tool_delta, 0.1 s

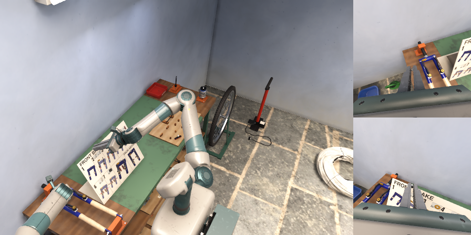R -363 1247 1148, -81 56 15, 18 0 98, 8. L -515 1296 835, -44 81 38, 62 -4 78, 9. Base. Camera 1568, 4 66 75, 100 -6 0

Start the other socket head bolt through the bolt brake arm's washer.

R500500500500500500492 L478544529504467492491 B500500500
